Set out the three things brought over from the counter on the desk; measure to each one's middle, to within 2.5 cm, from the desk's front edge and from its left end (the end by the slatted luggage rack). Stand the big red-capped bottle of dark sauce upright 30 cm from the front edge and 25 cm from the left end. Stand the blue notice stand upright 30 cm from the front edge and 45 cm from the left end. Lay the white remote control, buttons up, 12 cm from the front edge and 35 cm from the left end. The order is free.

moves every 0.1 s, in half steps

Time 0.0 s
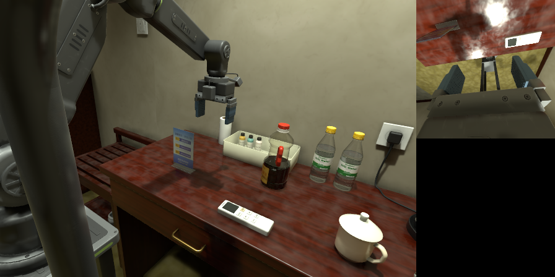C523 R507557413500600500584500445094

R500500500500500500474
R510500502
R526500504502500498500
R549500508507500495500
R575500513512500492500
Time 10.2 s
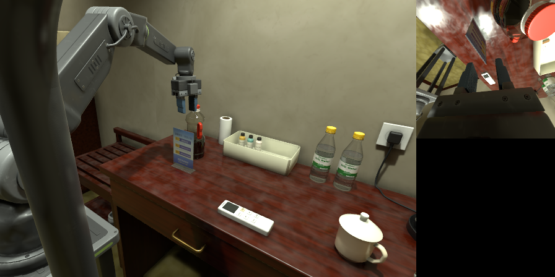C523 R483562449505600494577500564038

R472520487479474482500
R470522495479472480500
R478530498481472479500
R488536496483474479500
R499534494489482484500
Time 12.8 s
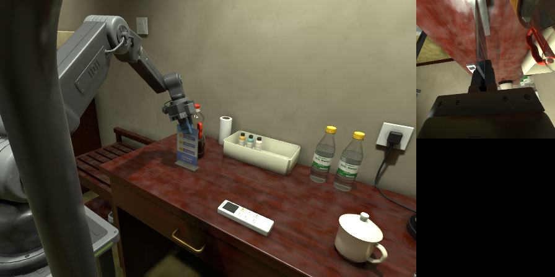C523 R488580441531593480554500584003

R587476478500490500500
R597484480500488500500
R603492491500486500500
R603498501500486498500
R604504511500486498500
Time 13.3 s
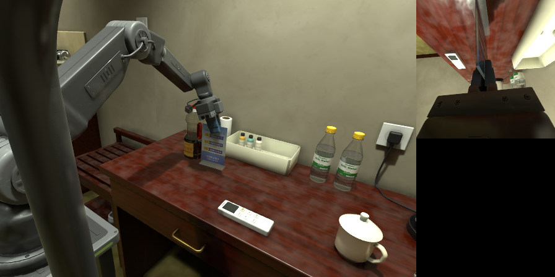C523 R514577439534593483544500590003

R600508519500486500500
R588514521500488500500
R572518518500492498500
R546518514500494498500
R523516508
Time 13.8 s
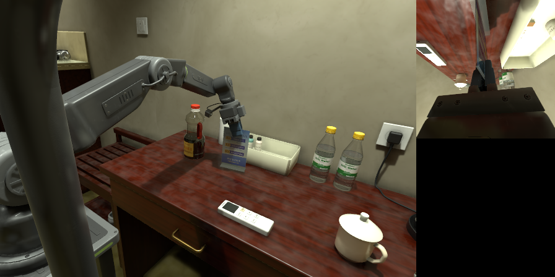C523 R532581443535593486536500593003

R508508503
hold
R500500500
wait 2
R500506500
R500514502
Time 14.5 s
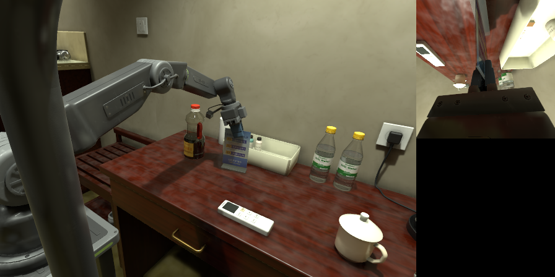C523 R533582443535593486536500593003

R500516500
R500510500
R500506500
R500504500502500500529
hold
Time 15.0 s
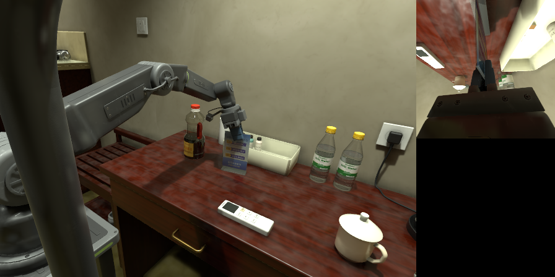C523 R533585444535593487536500593003

hold
hold
hold
hold
hold
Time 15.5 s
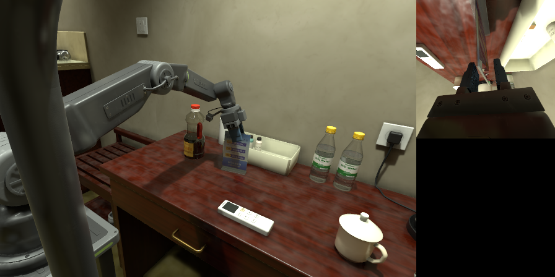C523 R533585444535593487536499593032

hold
hold
hold
R493484503500500500540
R487464504500500500540
R479446503500500500540
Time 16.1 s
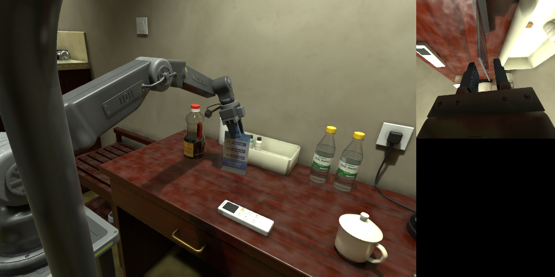C523 R531580444535593487536499593032

R479440490500502502540
R486446461501504506540
R496460428503504509536
R502480403504506511500
R504498391506508513500
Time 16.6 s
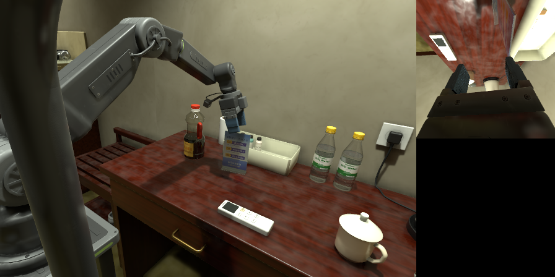C523 R529570428528595488539500592077

R509518388506510515500
R508536392506510515500
R505552397508510515500
R504560401508510515500
R503568407508508515500
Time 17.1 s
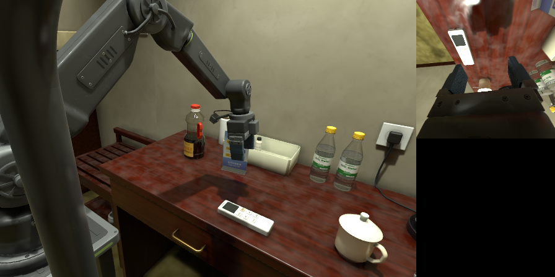C523 R531582400514599493547499588081

R503574411508508515500
R504576414508510515500
R504578417506510513500
R504578430506508511500
R501574445505504509500
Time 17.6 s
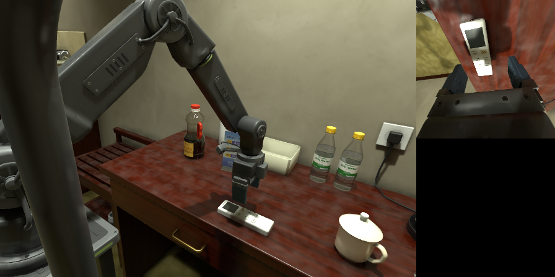C523 R532602380501600499554500584081

R502556466503502505500
R501536484
R501516496
R500506500
R500500500
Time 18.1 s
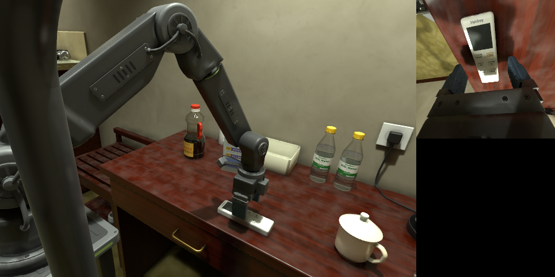C523 R532609376500600500554500584081

hold
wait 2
R500520502500502500500
R500540502500502500460
R498546500500500502460
R500540500500500500460
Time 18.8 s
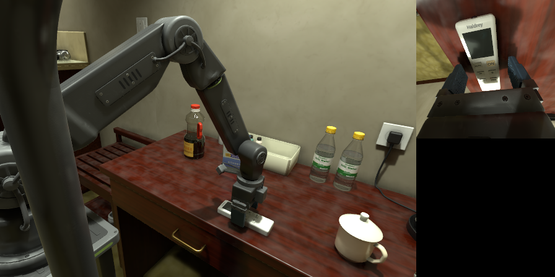C523 R532616376500600500555500584081

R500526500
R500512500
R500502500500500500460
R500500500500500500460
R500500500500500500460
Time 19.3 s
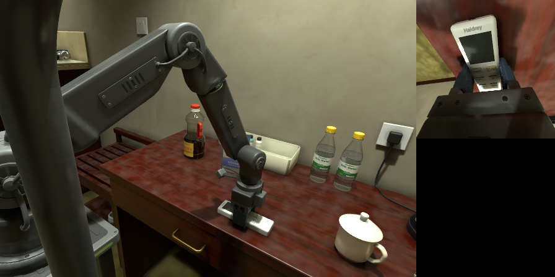C523 R532619376500600500555500583050

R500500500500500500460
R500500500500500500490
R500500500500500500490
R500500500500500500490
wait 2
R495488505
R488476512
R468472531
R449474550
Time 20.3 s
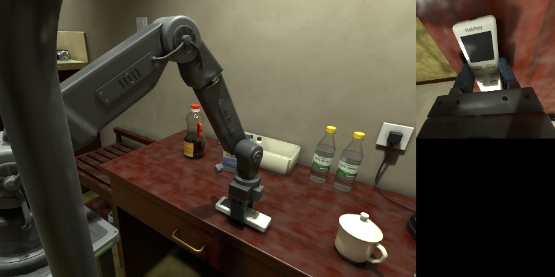C523 R529615379500600500555500583051

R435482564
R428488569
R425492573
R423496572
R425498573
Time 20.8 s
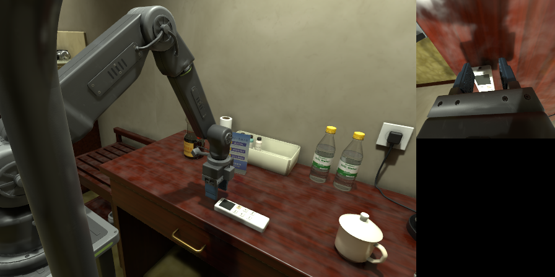C523 R512612396500600500555500583050

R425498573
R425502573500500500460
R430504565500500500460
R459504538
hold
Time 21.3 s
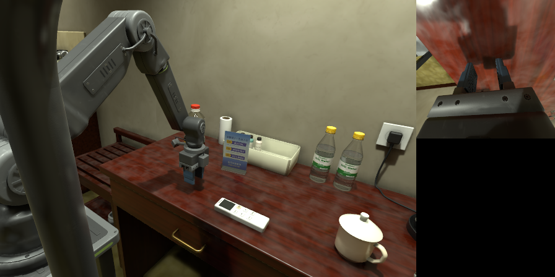C523 R493612414501600500555500583040

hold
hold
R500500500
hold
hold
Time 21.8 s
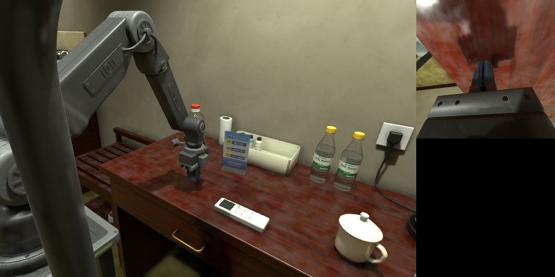C523 R493612414500600500555500583001

R509492493500500500540
R521482483500500500540
R537472472500500500540
R549468462500500500540
R562472447500500500540
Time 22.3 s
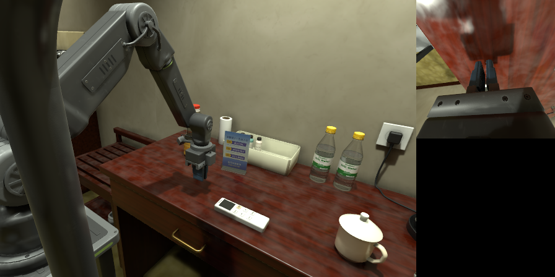C523 R500607409500600500555500583012

R567480436500500500540
R573486429500500500540
R573490427500500500540
R573496427500500500540
R573502429500500500534
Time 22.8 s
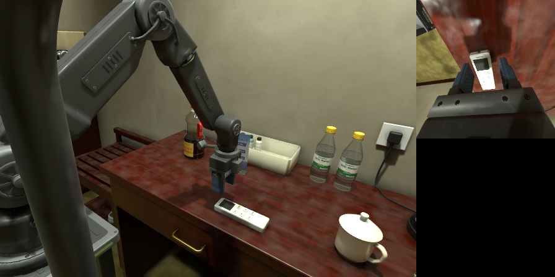C523 R517604392500600500555500583052

R563512438
R549522449
R529524470
R513520486
R505512497
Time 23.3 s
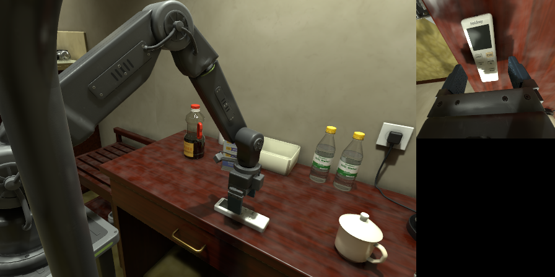C523 R530608379500600500555500583082

hold
hold
hold
hold
R498520500
R498540500500498500460
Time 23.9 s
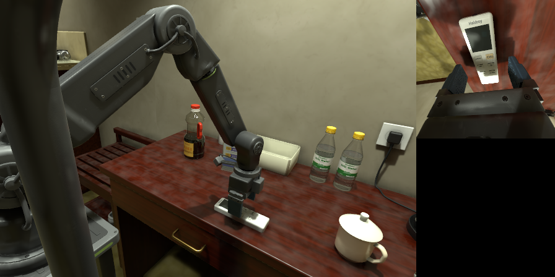C523 R530612379500600500555500583082

R498548500500498500460
R500540500500500500460
R500526500
R500512500
R500502500500500500460
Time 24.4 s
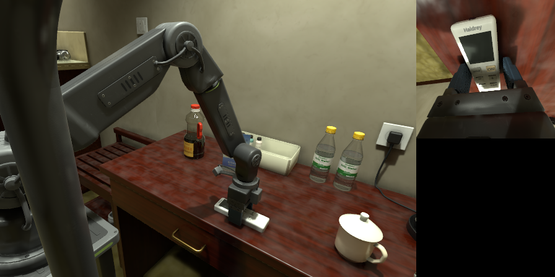C523 R530619379500600500555500584064

R500500500500500500460
R500500500500500500460
R500500500500500500490
R500500500500500500490
R500500500500500500490
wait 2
R493486505
R483474515
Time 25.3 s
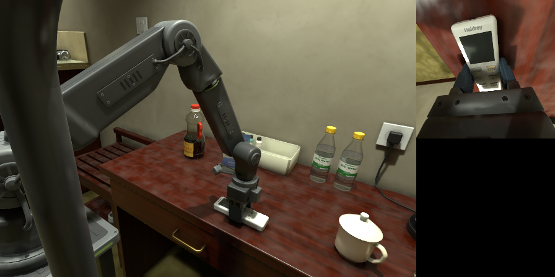C523 R529617380500600500555500584050

R461470538
R440476557
R425482571
R418488578
R416492579
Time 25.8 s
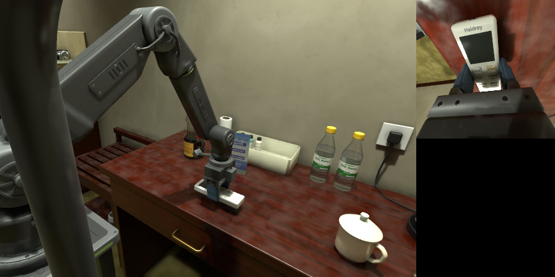C523 R511612397500600500555500584050

R416496579
R418498578
R418502578
R425508573
R435514562
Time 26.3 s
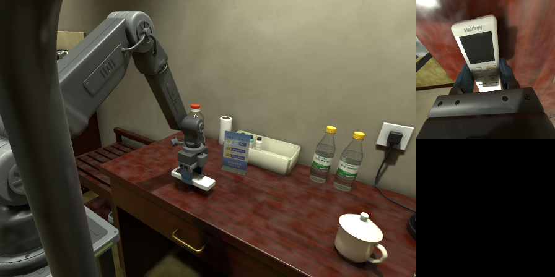C523 R490613416500600500555500584050

R457518541
R476518520
R493512507
hold
hold
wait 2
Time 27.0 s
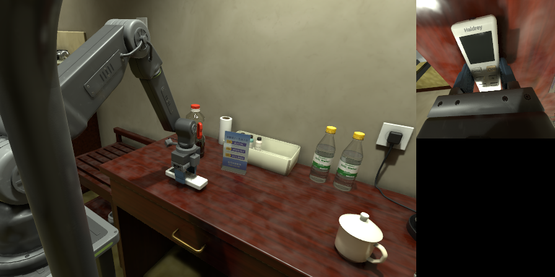C523 R485616421500600500555500584050

R500506500
R500512500
R500514500
R500510500
R500506500
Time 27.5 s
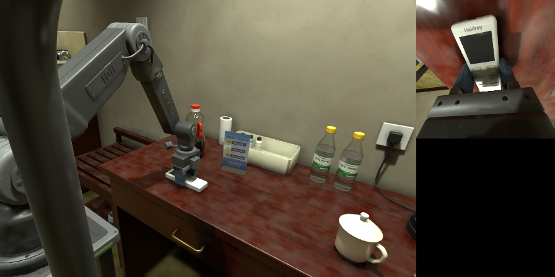C523 R485619420500600500555500584050

R500504500500500500526
hold
hold
hold
hold
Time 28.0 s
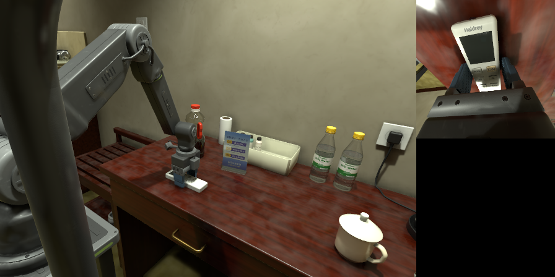C523 R485619420500600500555500584065

hold
hold
hold
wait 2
R500486500500500500518
R500468500
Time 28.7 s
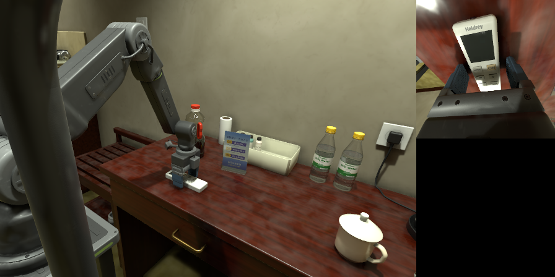C523 R485617420500600500555500584076

R500442500
R500422500
R500412500
R500414500
R500432500
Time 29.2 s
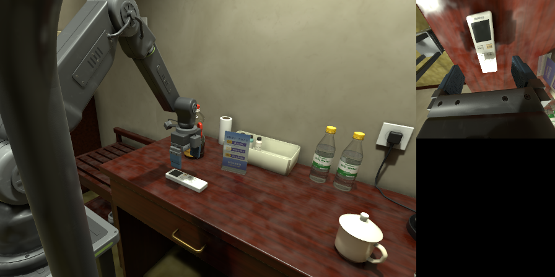C523 R485597420500600500555500584094

R500456500
R500480500
hold
R500500500
hold
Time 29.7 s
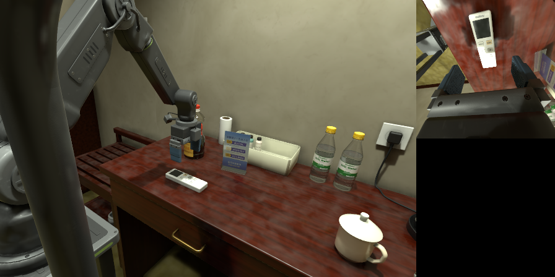C523 R485593420500600500555500584094

hold
hold
hold
hold
hold
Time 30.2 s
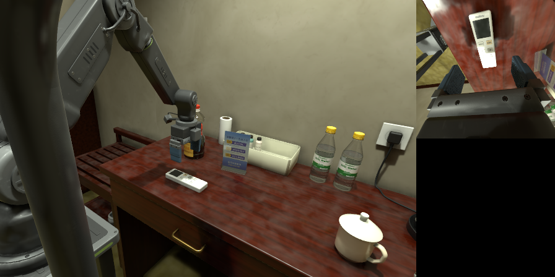C523 R485593420500600500555500584094

done
